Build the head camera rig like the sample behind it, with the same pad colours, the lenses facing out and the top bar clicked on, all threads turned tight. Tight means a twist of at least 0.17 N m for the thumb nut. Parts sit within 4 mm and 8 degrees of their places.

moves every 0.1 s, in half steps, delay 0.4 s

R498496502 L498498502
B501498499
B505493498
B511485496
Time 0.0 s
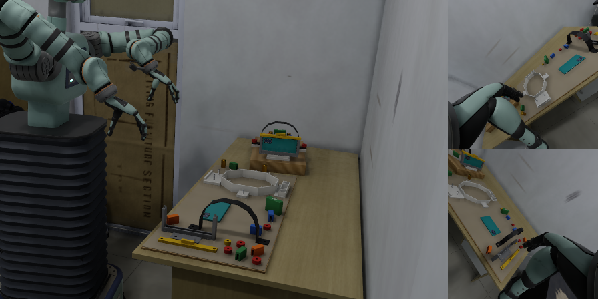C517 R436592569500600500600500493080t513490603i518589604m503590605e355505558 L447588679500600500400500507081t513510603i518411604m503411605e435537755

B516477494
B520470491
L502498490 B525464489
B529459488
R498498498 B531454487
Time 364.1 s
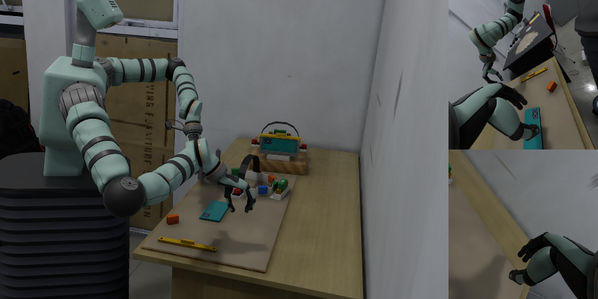C517 R521635549515599501599485497027t512519605i518559605m503559605e453602483 L481630609501600500471500596041t512487604i518434605m503434605e454562696

hold
hold
hold
hold
hold
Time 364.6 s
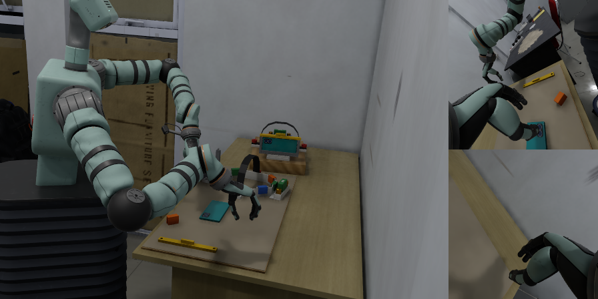C517 R523635537515599502599485502027t512519605i518559605m503559605e458603471 L482630595501600500467500594041t512487604i518434605m503434605e451562684

hold
hold
hold
R497480492500498498500 L491486493500498500500
R499466478499496496500 L483476480500496500500
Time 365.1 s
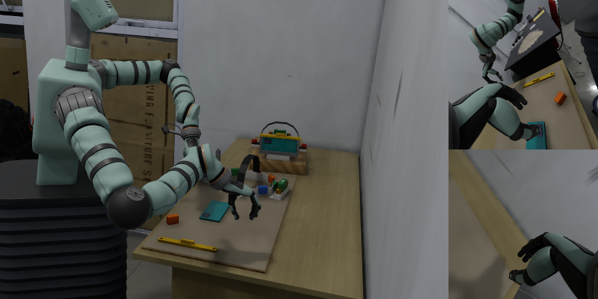C517 R523635538515599502599485502027t512519605i518559605m503559605e457602471 L481630596501600500467501594041t512487604i518434605m503434605e451561683

R499470454501492494500 L472486462500494500500
R500480431501488492500 L464508449500492500500
R500490417500488490500 L465538453500490500500
R501496413500488490500 L472564464500490500500
R500496419499486490500 L478570475500490500500
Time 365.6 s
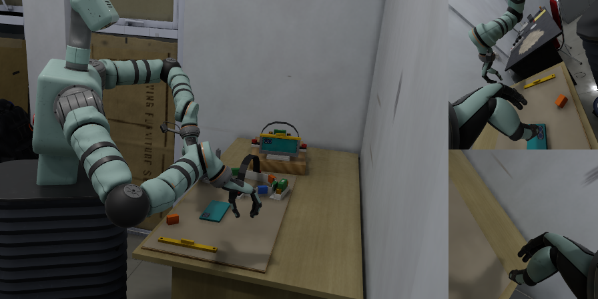C517 R523633536516599502599484503027t512519605i518559605m503559605e456599468 L481628595501600500466500594041t512487604i518434605m503434605e452560682

R500496431499486490500 L483564482500490500500
R500496443500488490500 L485552484498490500500
R499496454500488490500 L488544486498490500500
R498496474499492494500 L491534491500492498500
L493526497
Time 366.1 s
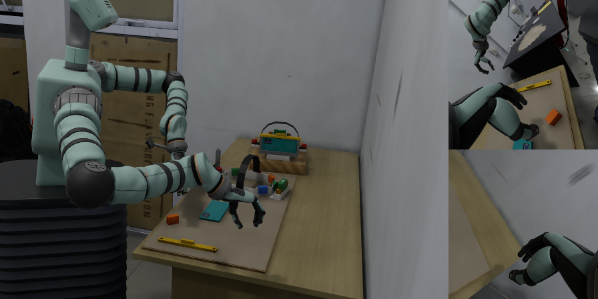C517 R524630516524597505596476514027t512520605i518559605m503559605e441582454 L473638583500600500459500591041t512487604i518434605m503434605e456573674

L496514501
L498502502500500500500
hold
R496496501
hold
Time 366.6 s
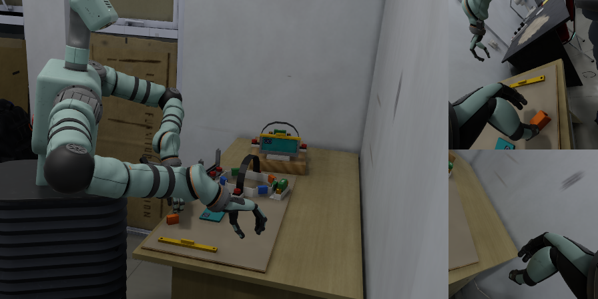C517 R525629503530595507592469523027t512520605i518559605m503559605e434575451 L470651579500600500451500587041t512487604i518434605m503434605e455586671

hold
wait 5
L498512502500498500500t501495500i500505500m500505500
L498526500
L498530500i500505500
L498526502t500496500i500505500m500505500
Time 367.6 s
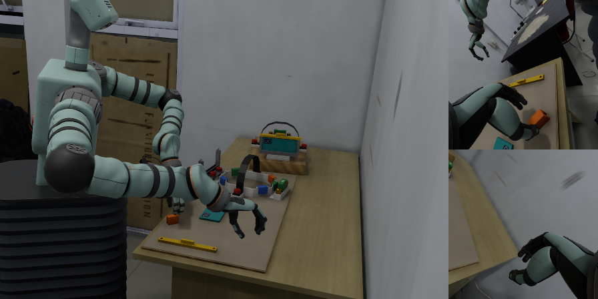C517 R525629504530595507592469523027t512520605i518559605m503559605e434575451 L470652579500600500451500587041t512487604i518434605m503434605e454587671

L496516503i500505500m500505500
L498508500t500497500i500505500
L498504500t500497500i500505500m500505500
Lt500497500i500505500m500505500
Lt500496500i500505500m500505500
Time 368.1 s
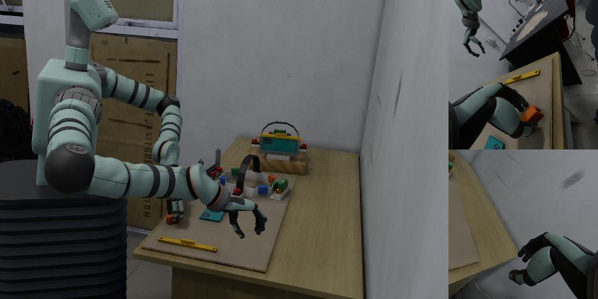C517 R525629504530595507592469523027t512520605i518559605m503559605e434575451 L470659579500600500450500587029t513482604i518441605m503440605e453592670

Lt500496500i500505500m500505500
Lt500496500i500505500m500505500
Lt500501500m500505500
Lt500498499i500502499m501500499
Lt500491498i500505498m501501499
